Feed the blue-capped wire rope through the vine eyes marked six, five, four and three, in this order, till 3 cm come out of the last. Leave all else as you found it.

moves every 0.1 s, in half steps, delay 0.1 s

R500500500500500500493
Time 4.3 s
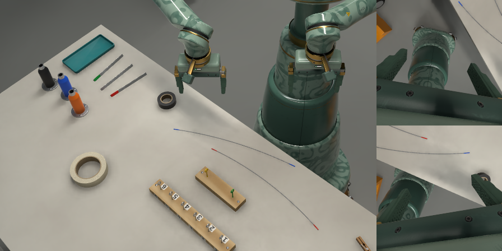C553 R481767483500600501400500509110e445677535 L557760471500600501400500509110e613703516

R506500497500496500500 L500500500498504502500
R511498494500490500487 L500500498495510505500
R521498489500482500500 L501502496489516508500
R530498483500474500493 L501506496484524513500
R534498481500468500500 L501506496482530515500
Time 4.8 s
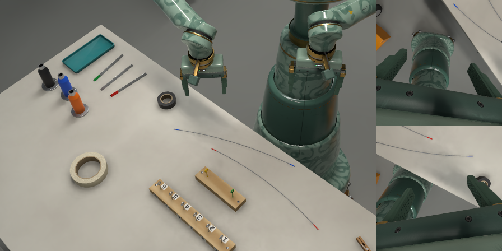C553 R484767481500600501400500499089e446678533 L557760471495600495402496518110e617703516

R533496479500468500493 L501504496482530515500
R532498481500468500500 L501504496482528515500
R534498481500468500493 L499504496482530515500
R534498481500470500500 L499504496482530515500
R533496479498470500493 L499504496482528515500
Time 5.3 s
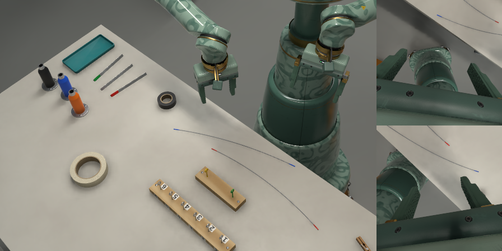C553 R493767476500600501405500470075e451682527 L557762470479596482412489546110e630703514

R534498481498468500500 L499504496482528515500
R534498481500468500493 L500504498482530515500
R534498481500470500500 L500504500482530515500
R532496481500470500493 L500502498482528515500
R533496479500468500500 L500502498482528515500
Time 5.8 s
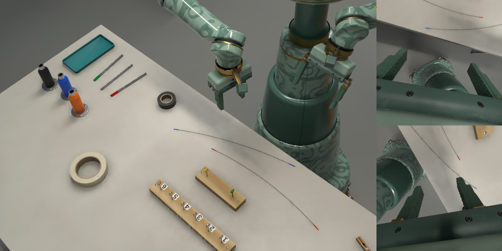C553 R502767471500600500418500443054e456685521 L557763469460588475429488570110e642701512

R534498481500468500493 L500502498482530515500
R534498481500470500500 L500502500482530515500
R534498481500470500493 L500504500482530515500
R533498479498468500500 L500504502482530515500
R532498481498468500492 L500502500482528515500
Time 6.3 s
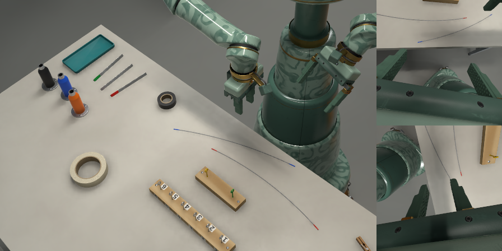C553 R511766465500600500438500422040e462686514 L556764469442577474453494588110e651697508

R530496483500472500500 L500502502484526515500
R520498487500480500500 L500500502489520510500
R513498492500488500500 L500500500493512505500
hold
R502500500
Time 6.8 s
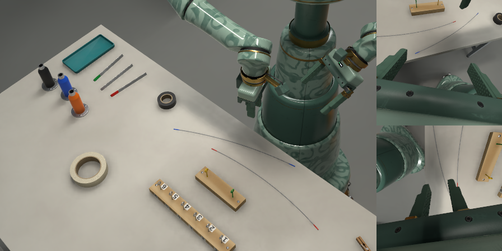C553 R517766461500600500454500411032e467687509 L557764468431569477469501595110e655693502

hold
hold
L500498502
R500504502
R498510502e498512502 Le505506495
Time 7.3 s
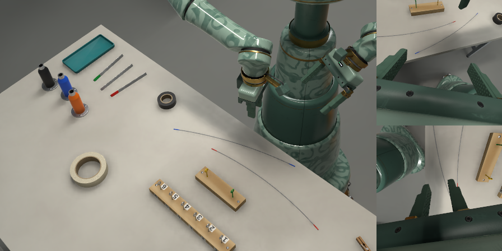C553 R517766461500600500454500411032e467687509 L557764469431569477469500595110e655693502

R500516502e498520502 Le509514493
R500522500e498526500 L500498500e512518496
R500526500e500528500 L500496498500500502500e512520498
R500528500e500532502 Le512524498
R500532500e500536502 Le512526496
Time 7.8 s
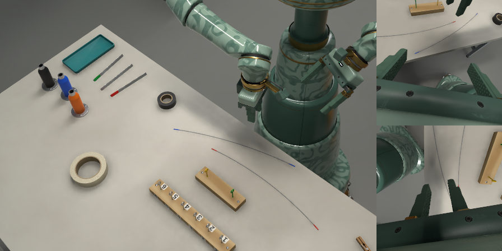C553 R517772461500600500454500411032e467692509 L557764469431568477469500595110e657696501

R500536500e500538500 Le514530496
R500540500e498540500 Le514532496
R500542500e498542500 Le513534494
R500542500e500544500 Le511534494
R500542500e500544502 Le511534494
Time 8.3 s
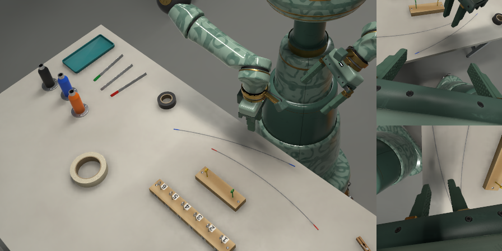C553 R517783461500600500454500411032e467703509 L557764469431568477469500595110e661704500

R500542502e500544502 Le509534493
R500544502e500544500 Le509534493
R500540500e498542500 Le509534491
R500538500e498542498 Le509534491
R500536500e498540500 L500500500e507532491
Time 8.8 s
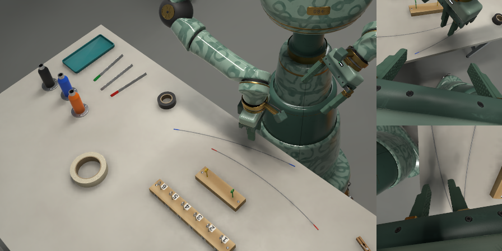C553 R517794461500600500454500411032e467715509 L557764469431568478469500595110e664713498

R500532500e498536500 Le505528491
R500528500e498530500 Le503524491
R500522500e498524500 Le503520493
R500518500e500520500 L500502500e501516496
R500514502e500514502 Le501512496
